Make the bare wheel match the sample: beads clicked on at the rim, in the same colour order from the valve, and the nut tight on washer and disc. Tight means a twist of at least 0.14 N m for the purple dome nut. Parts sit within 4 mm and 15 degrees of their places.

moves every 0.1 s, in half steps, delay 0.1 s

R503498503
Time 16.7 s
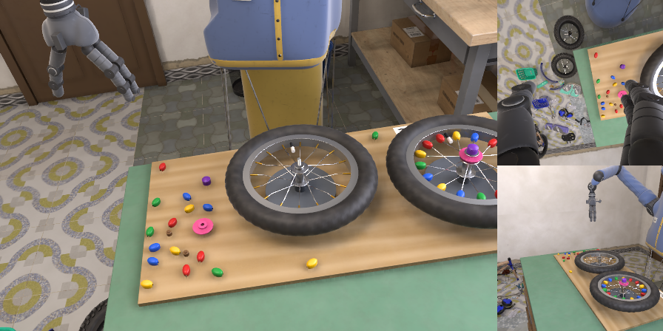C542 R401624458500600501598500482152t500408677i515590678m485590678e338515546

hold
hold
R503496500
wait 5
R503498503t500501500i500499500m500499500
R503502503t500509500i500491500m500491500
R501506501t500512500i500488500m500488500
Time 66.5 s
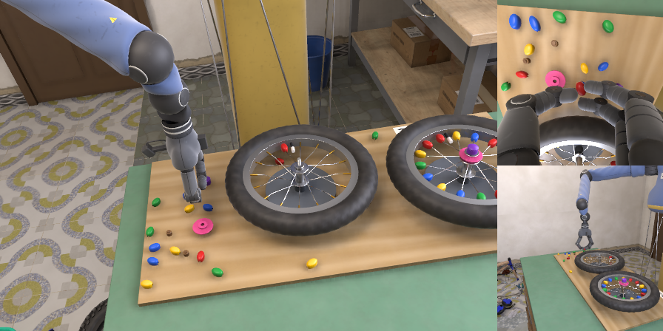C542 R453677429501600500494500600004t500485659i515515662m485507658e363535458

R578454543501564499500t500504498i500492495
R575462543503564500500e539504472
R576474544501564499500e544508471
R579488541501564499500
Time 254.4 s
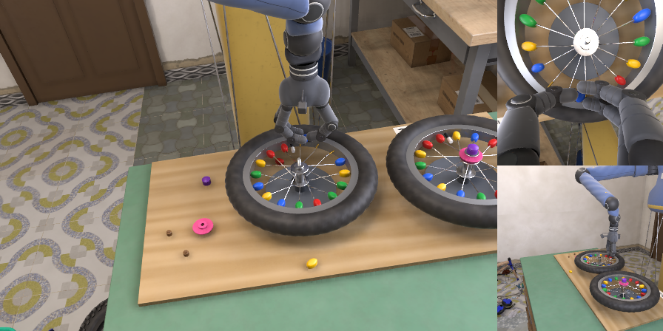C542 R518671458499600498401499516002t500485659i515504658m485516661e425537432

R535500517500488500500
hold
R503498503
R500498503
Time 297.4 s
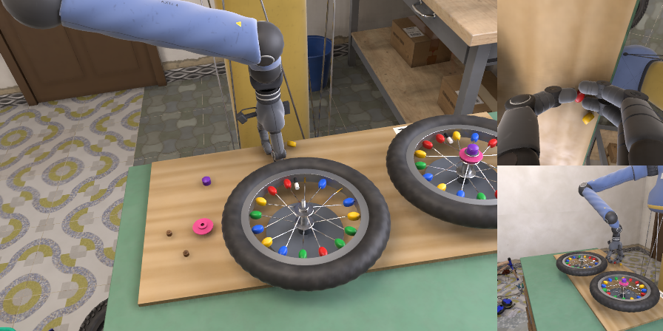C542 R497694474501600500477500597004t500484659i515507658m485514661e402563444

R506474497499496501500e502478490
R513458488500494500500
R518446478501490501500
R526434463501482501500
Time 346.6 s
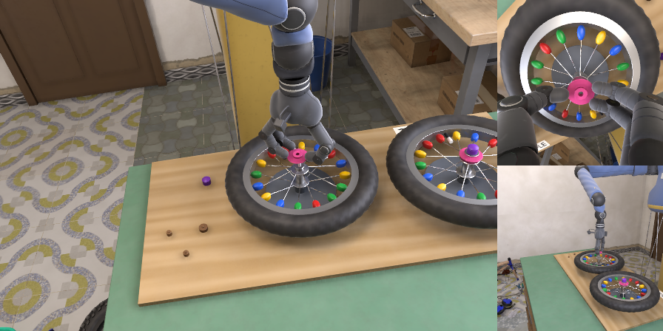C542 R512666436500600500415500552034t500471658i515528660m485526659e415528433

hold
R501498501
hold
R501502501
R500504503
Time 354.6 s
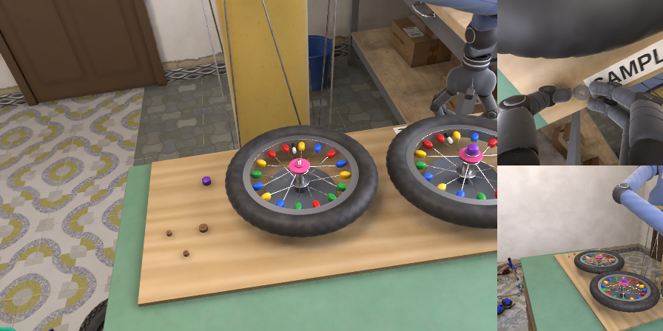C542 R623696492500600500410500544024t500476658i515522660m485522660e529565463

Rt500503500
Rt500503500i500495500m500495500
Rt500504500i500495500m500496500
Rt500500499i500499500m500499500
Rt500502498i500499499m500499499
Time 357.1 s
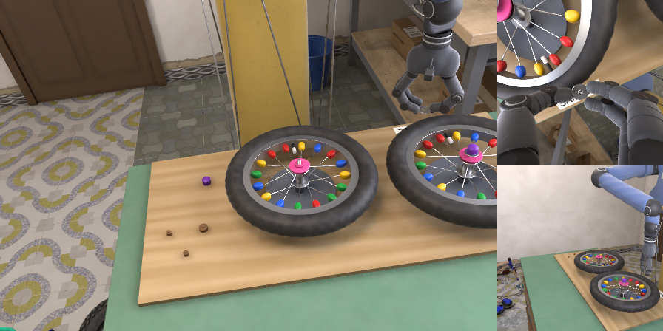C542 R591670476501600500410501544018t500477659i515519660m485518660e495542438

R403488454
R403488454
R401490455
R403490456e402478485
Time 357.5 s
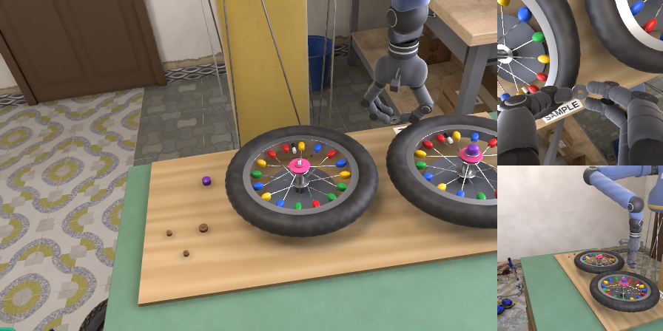C542 R568667464501600500410501544018t500477659i515519660m485518660e474538432

R404490455
R406488454
R404488455
R403488456
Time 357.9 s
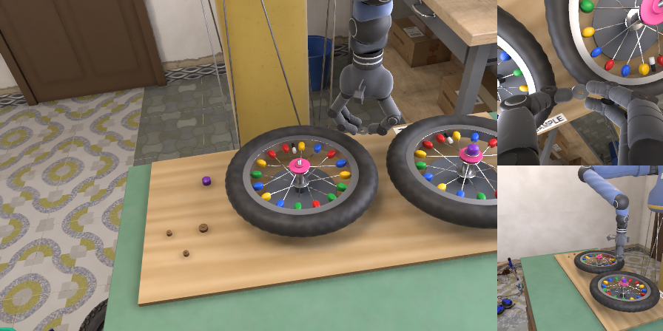C542 R547666454500600500410500544018t500477659i515519660m485518660e452534429

R403490456
R404490455e393494511
R411490457e402498514
R422494463e416496515
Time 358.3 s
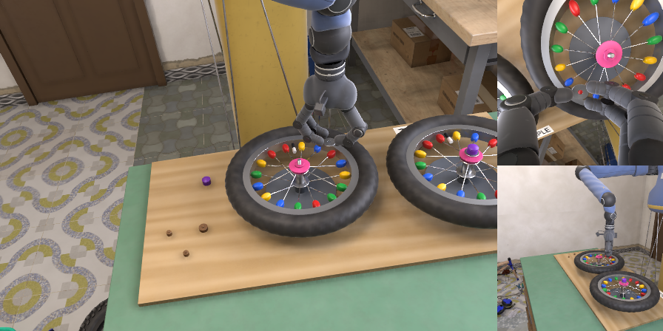C542 R527664444500600500410500544018t500477659i515519660m485518660e430531430

R438500471e436494513
R455510481
R474512489
hold
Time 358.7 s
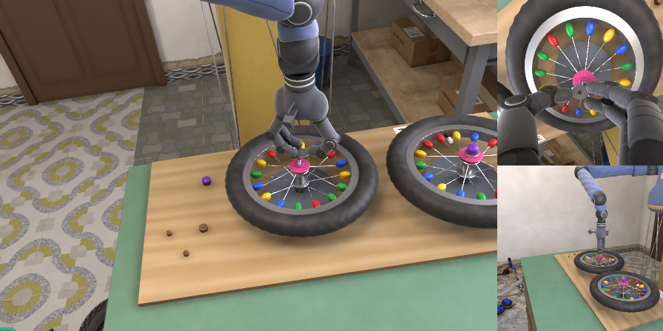C542 R513664437500600501410500544018t500477659i515519660m485518660e416530433

hold
R503498503
hold
hold
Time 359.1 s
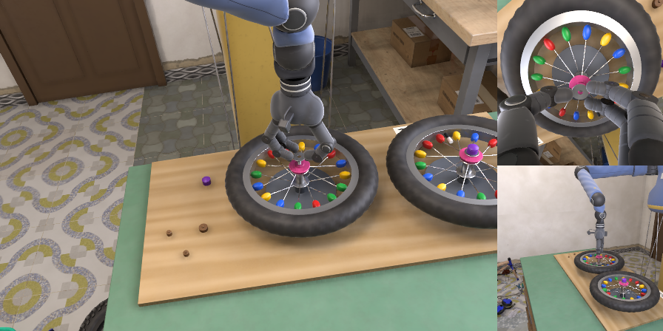C542 R512666436500600501410500544018t500477659i515519660m485518660e415530433

hold
R506496503
hold
hold
hold
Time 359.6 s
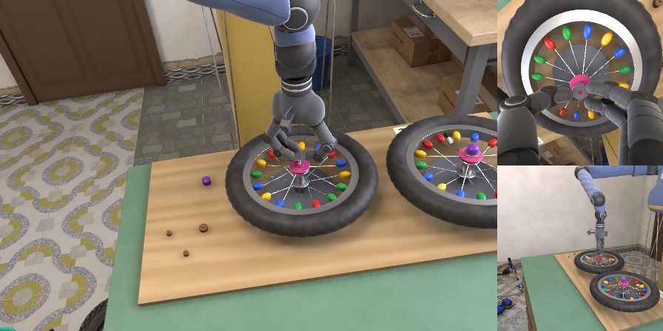C542 R512665436500600501410500544018t500477659i515519660m485518660e416530433

R500500503
R497504503
R497506503
R500504503t500505498m500495497
R503504503
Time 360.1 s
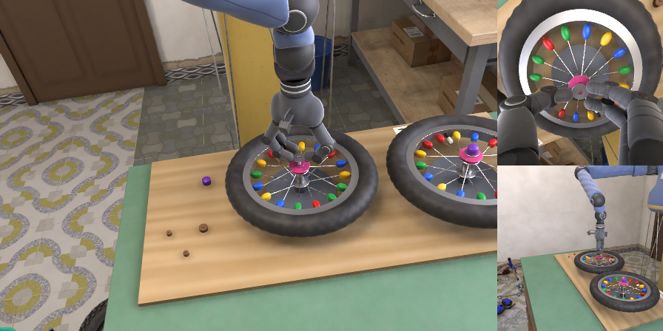C542 R511667436500600501410500544018t500477659i515519660m485518660e415531433

R503506503
R500506503
R500506503
R501506501i500497499m500496499
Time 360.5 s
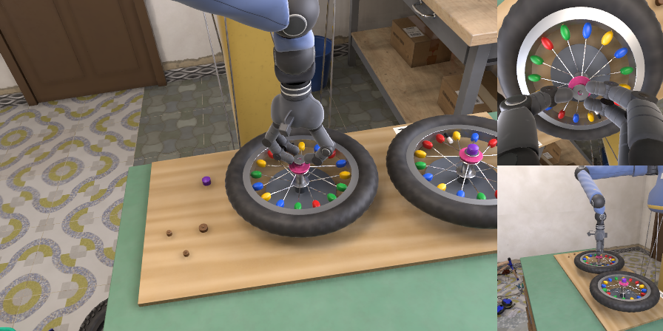C542 R511668436500600501410500544016t500478659i515517660m485517659e416532433

R503506503t500503499i500499500m500497500
hold
R501500504m500497499
Rt500504498i500498499m500496498
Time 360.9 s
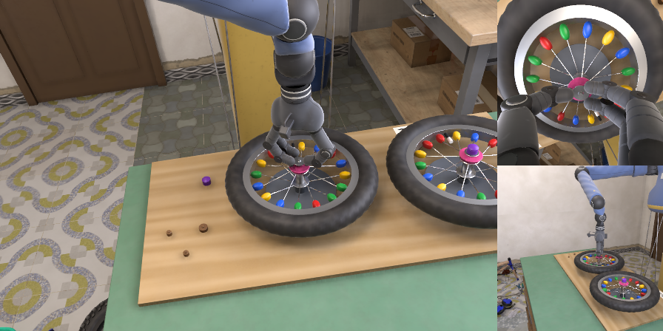C542 R512670436500600501410500544015t500479659i515516659m485517660e416533433

hold
hold
Rt500502499i500501500m500499499
Rt500497500i500506501m500504500
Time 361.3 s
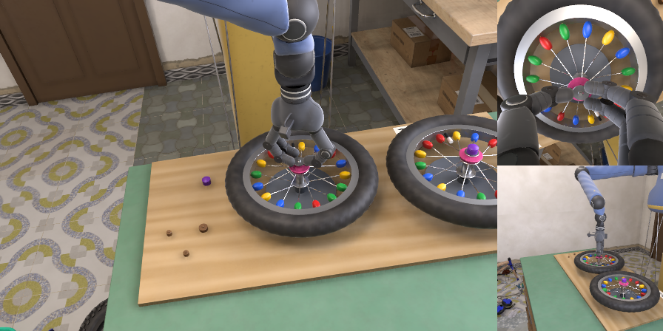C542 R511670436500600501410500544015t500479659i515515659m485517660e416533433

Rt500495500i500510501m500508500
Rt500494500m500508500
hold
hold
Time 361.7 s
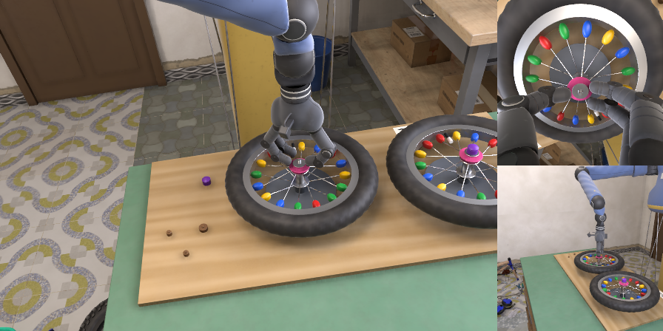C542 R511670436500600501410500544027t500474659i515523660m485523660e416533433

hold
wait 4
R493480504500496500500
R483466508500490500500t500501500m500499500
R458466514499476499500
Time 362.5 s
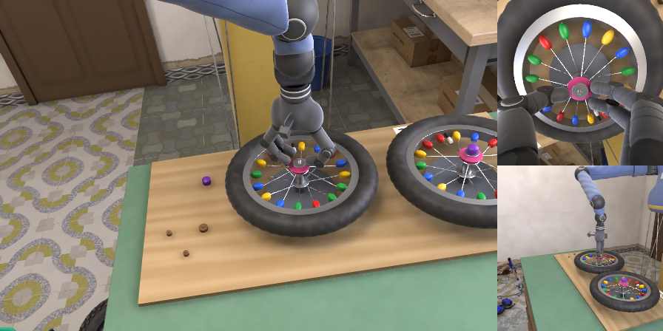C542 R511669437500600501410500543031t500472659i515525661m485526660e415532433

R435480521499460501500t500501500
R412496529500448500500e423478525
R401510531500442500500e412484532
R397516530500440500500e409490537
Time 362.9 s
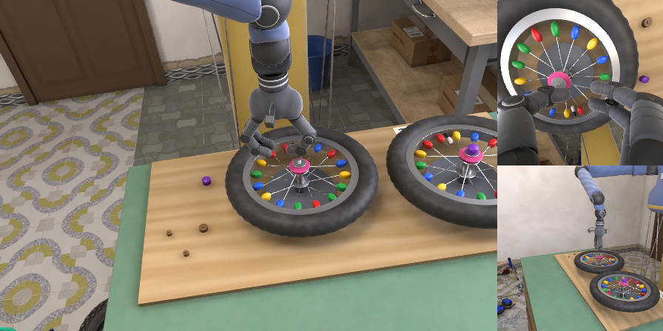C542 R501664439500600500403500523029t500473659i515525661m485525660e403527436

R397518533501440501500
R400518533501440501500
R400524533500440500500
R403532530499442501500e407518556
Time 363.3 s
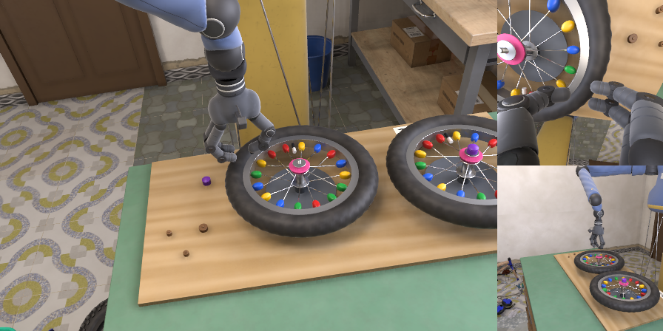C542 R476669446500600500403500474029t500473659i515525661m485525660e384525444

R410542529499446501500e411536560
R428554525500458500500e437542550
R451558515500470500500
R473552509499482501500
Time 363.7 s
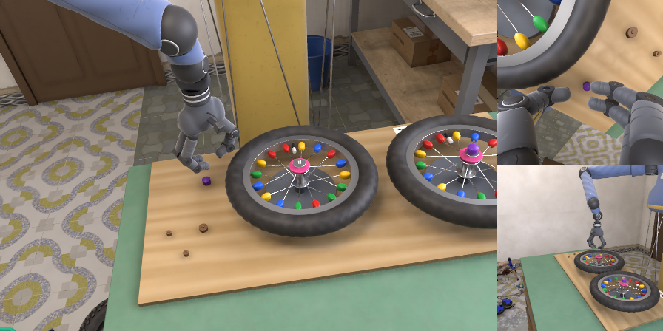C542 R457678451500600500420501440029t500473659i515525661m485525660e367531455

R484540506499490501500
R493520504500496500500
hold
hold
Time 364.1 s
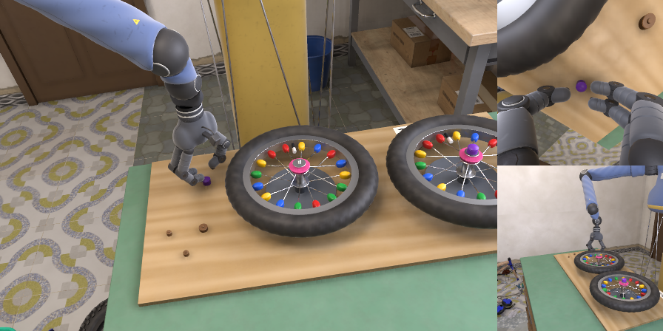C542 R453687452500600500426500433029t500473659i515525661m485525660e366535457

hold
R503508503
R503520503
R503524503
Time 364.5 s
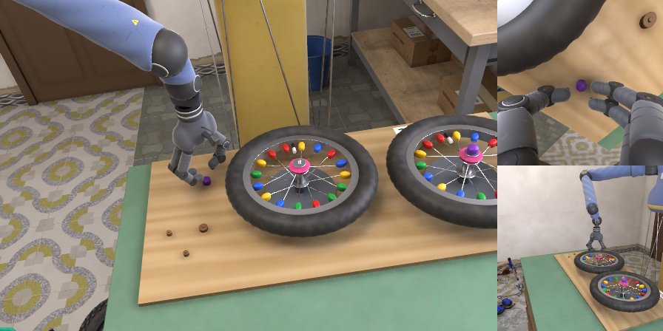C542 R453688453500600500426500433029t500473659i515525661m485525660e365536457

R503522500
R503520503
R503518503
R501516501
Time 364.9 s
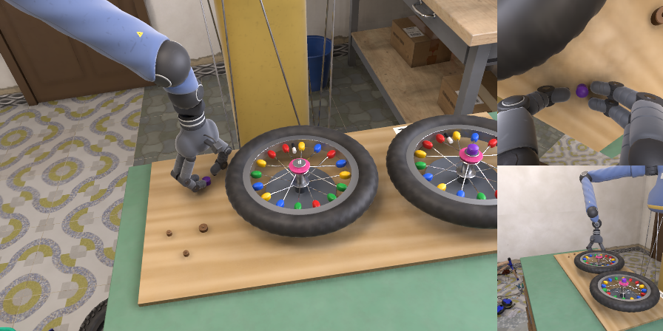C542 R453693453500600501426500433029t500473659i515525661m485525660e367539456

R501512501
R500506503
hold
hold
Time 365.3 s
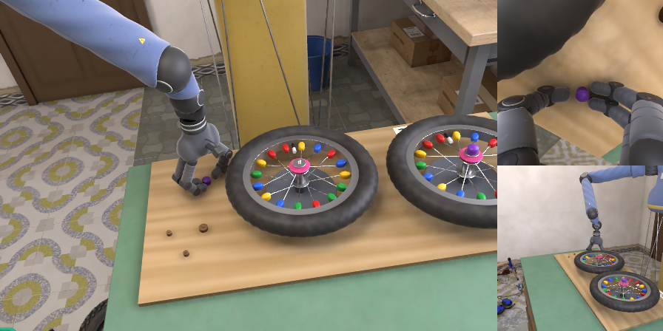C542 R453696453500600500426500433029t500473659i515525660m485525660e368541456

Rt500504500i500496500m500496500
Rt500505500i500495500m500495500
hold
Rt500504500i500495500m500495500
Ri500495500m500495500
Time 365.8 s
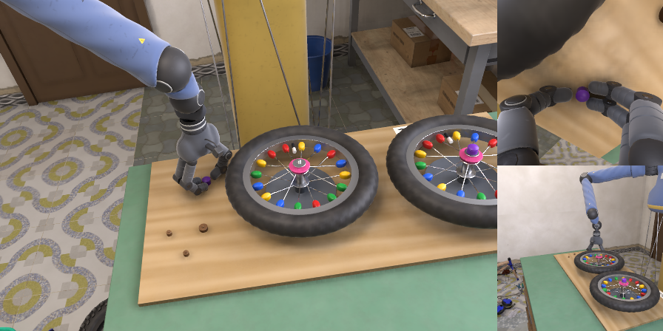C542 R453696453500600500426500433022t500477659i515521660m485521660e368541456

Rt500503500i500495500
Rt500504500i500495500m500495500
Rt500504500i500495500m500495500
Rt500501500i500495500
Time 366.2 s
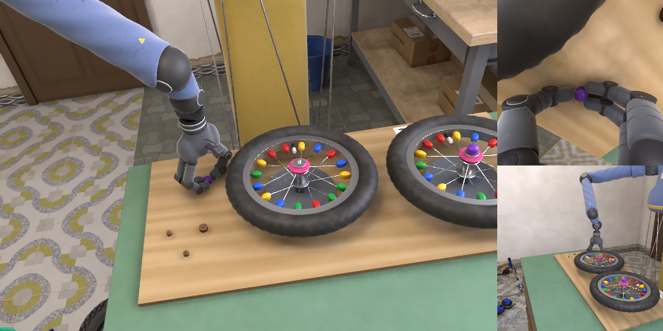C542 R453696453500600501426500433014t500479659i515516660m485516660e368541456

Ri500500499m500500499
Rt500502498i500499499m500499499
Rt500505497i500498498m500498498
hold
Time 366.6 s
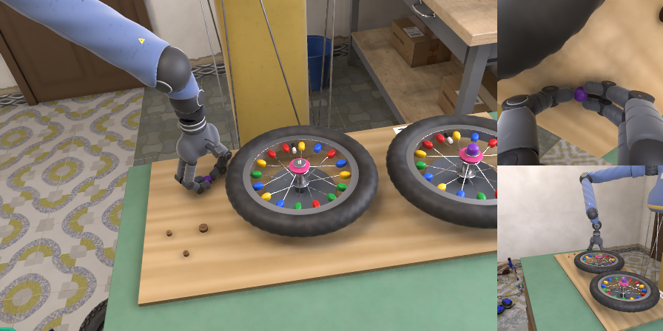C542 R453696453500600501426501433012t500480658i515515660m485515659e368541456

Ri500497499m500497499
Rt500504499
hold
hold
